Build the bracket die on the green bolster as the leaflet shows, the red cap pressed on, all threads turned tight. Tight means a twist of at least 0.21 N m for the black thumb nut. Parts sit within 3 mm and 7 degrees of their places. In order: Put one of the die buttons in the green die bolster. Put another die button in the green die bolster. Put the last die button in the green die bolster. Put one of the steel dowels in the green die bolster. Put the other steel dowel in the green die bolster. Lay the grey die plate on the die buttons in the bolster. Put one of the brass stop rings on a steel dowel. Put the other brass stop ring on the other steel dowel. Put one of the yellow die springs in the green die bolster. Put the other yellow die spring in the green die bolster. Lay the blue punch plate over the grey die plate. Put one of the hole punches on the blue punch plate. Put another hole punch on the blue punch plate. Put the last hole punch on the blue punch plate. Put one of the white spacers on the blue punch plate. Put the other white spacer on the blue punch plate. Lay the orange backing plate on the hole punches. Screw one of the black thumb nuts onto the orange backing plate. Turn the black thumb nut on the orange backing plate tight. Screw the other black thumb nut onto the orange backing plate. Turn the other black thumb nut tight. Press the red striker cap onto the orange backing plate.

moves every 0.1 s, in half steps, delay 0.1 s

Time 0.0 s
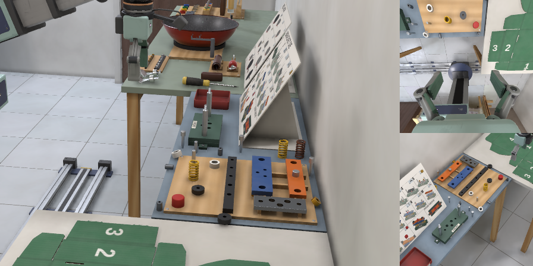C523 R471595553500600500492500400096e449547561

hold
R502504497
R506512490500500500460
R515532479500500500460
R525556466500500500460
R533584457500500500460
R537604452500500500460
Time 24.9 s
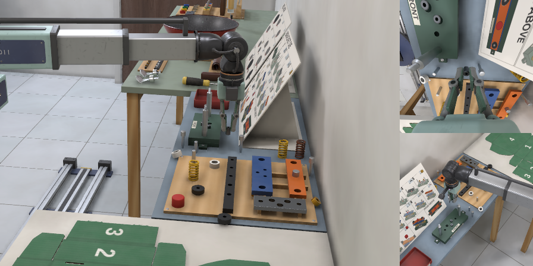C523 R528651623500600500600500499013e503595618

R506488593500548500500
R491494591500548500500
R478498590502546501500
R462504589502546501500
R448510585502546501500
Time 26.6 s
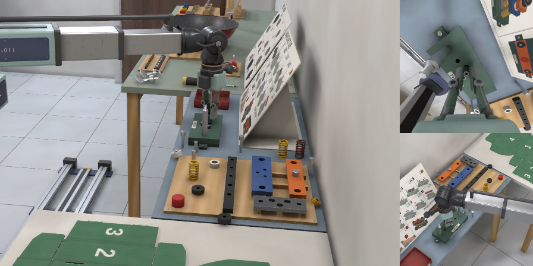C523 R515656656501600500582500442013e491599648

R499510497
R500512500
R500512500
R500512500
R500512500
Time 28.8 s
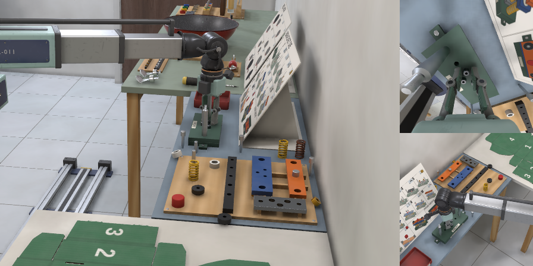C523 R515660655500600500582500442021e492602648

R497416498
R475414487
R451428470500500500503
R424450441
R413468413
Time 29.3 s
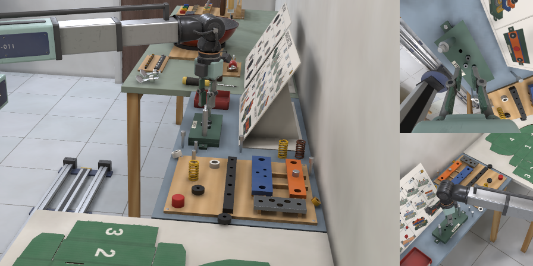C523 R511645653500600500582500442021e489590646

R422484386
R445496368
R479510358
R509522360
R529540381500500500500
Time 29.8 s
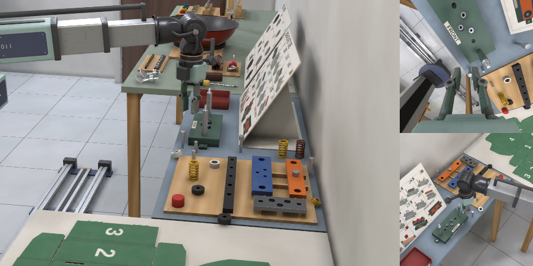C523 R500643630500600500582500442024e475587627

R534554411
R526556446
R516552474
R506534490
hold
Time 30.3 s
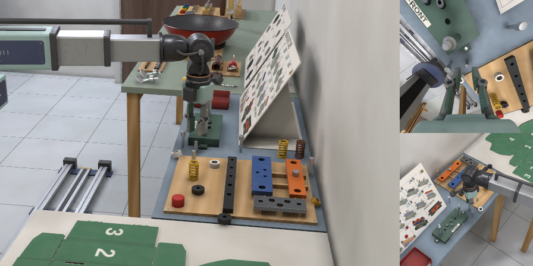C523 R505653615500600500582500442024e480595613

R500508500
hold
hold
hold
R500506500
R500516500
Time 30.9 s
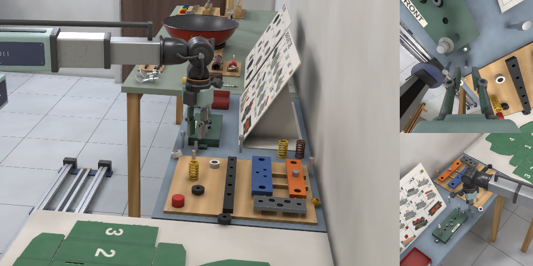C523 R505654615500600500582500442024e480597613

R500530500
R500542500
R500542500
R500534500
R500522500
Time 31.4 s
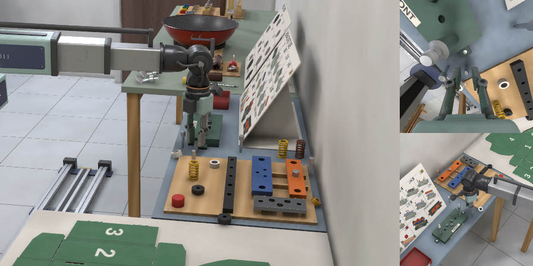C523 R505661615500600500582500442024e480602613

R500512500
hold
hold
R500500500500500500476
hold
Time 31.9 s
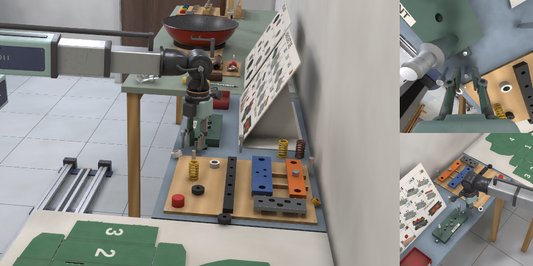C523 R505663615500600500582500442024e480604613

hold
hold
hold
hold
R500488500
R502470501
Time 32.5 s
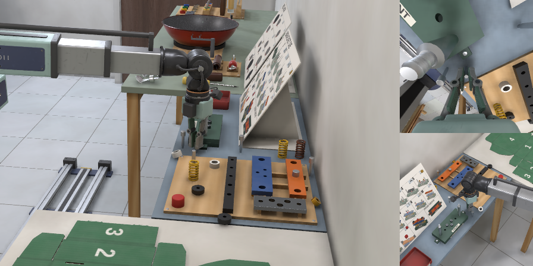C523 R505663615500600500582500442008e480604613

R512442500
R526416500
R557406500
R587406500
R612418505
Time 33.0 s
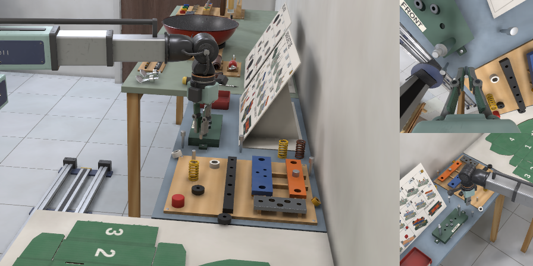C523 R510650615500600500582500442008e483595613

R622430516
R610448535
R584466554
R532490574
R481510587
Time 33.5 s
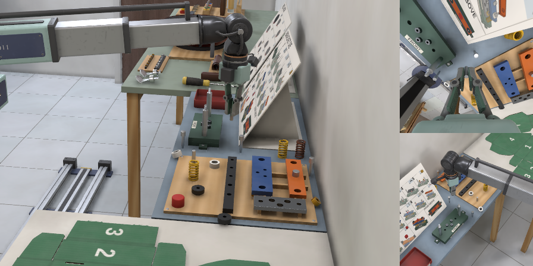C523 R530638621500600500582500442008e505584617

R435530589
R410546585
R405564571
R414574555
R440570536
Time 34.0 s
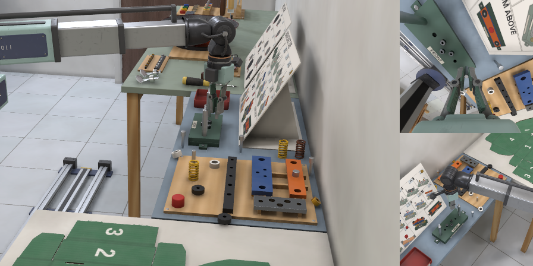C523 R518646637500600500582500442008e495588631

R468556518
R488536509
hold
hold
hold
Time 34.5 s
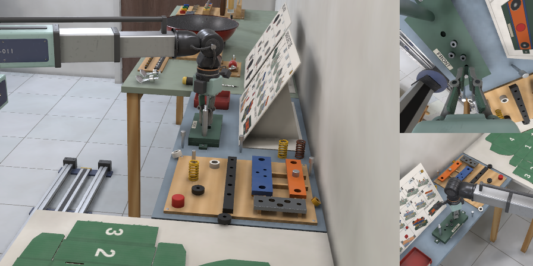C523 R512655640500600500582500442008e488597634

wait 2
R499502497
R499506497
R499510497
R500512500
R500512500
R500512500
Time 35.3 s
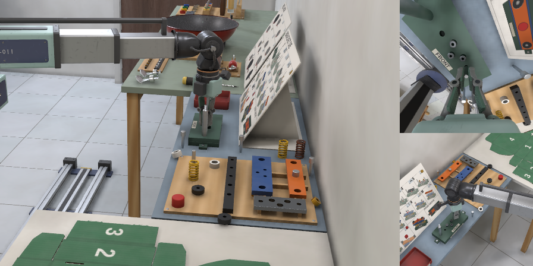C523 R512656640500600500582500442008e488599634

R500512500
R500512500
R500512500
R500510500
R500508500
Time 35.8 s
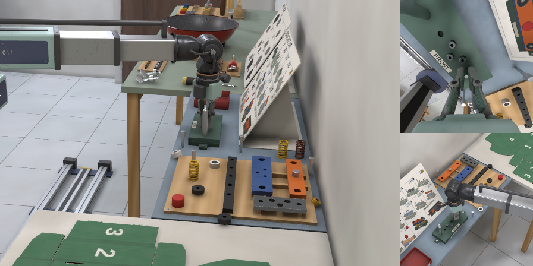C523 R512658640500600500582500442008e488601634

hold
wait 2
R500500500500500500510
R500500500500500500508
hold
hold
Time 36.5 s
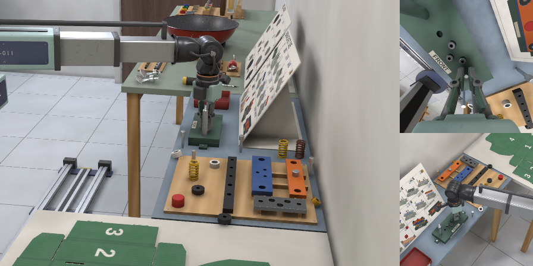C523 R512659640500600500582500442009e488601634

hold
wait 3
R500488500
R500472500
R503440499
R508412495500500500506
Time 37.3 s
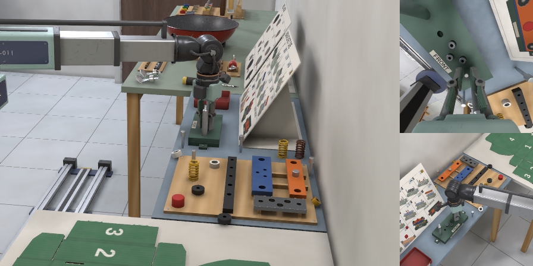C523 R512658640500600500582500442016e488600634

R520388487
R536378475
R552378462
R566384449
R573394435
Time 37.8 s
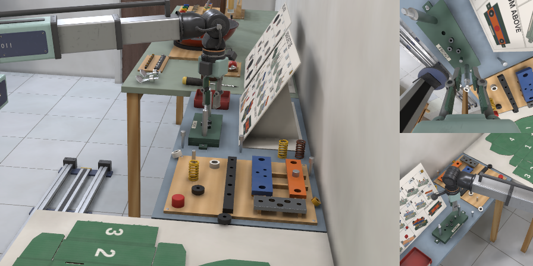C523 R516638637500600500582500442023e492583632

R576404422
R568418405
R553434392
R519460382
R482488381
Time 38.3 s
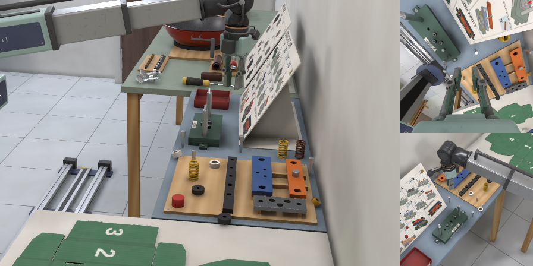C523 R530619622500600500582500442023e506567618

R441518393
R415544410
R401566432
R398582449
R403598463
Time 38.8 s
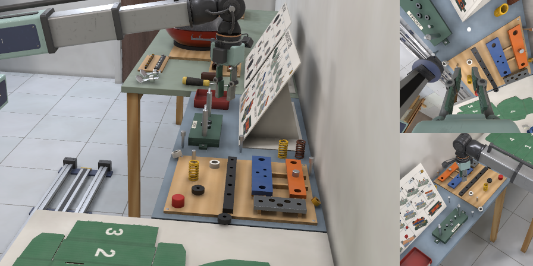C523 R521622602500600500582500442023e496569601

R412610474
R435616483
R455614489
R477594495
R489570498
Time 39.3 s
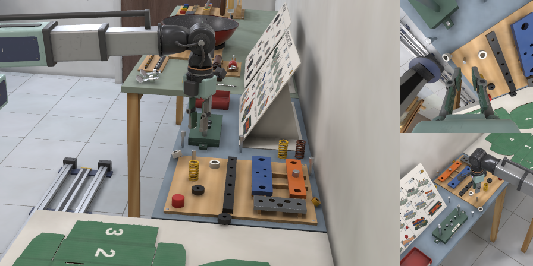C523 R505643596500600500582500442023e480588596

R497540501
hold
R500506500
hold
hold
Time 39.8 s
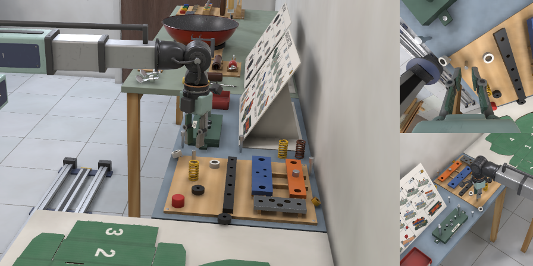C523 R504652596500600500582500442023e479595596

R500508500
R500516500
R500532500
R500542500
R500542500
R500534500
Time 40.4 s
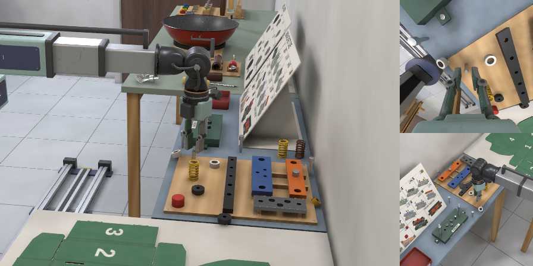C523 R504657596500600500582500442023e479599596

R500522500
hold
R500506500
R500502500
R500500500500500500477
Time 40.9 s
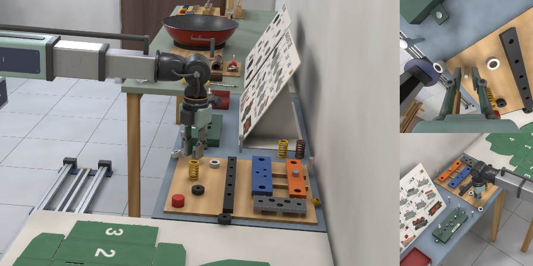C523 R504661596500600500582500442023e479603596

R500500500
hold
hold
hold
hold
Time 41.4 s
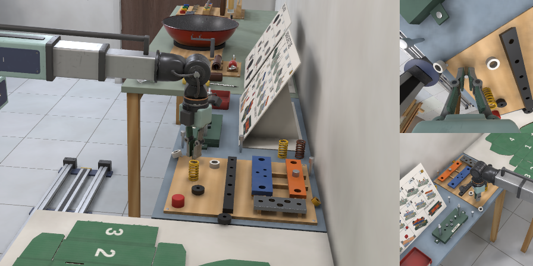C523 R504661596500600500582500442008e479603596

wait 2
R500486500
R499470502
R493444512500498500500
R486426531
R475424564500494500500
R468432598500490500500
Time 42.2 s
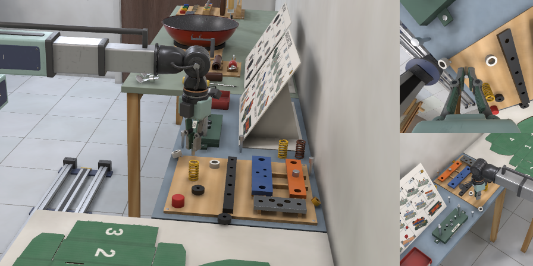C523 R503654597500600500582500443008e478597597

R469448627500486500500
R474462641500484500500
R489476648502484501500
R503486652502484501500
R521496652502482501500
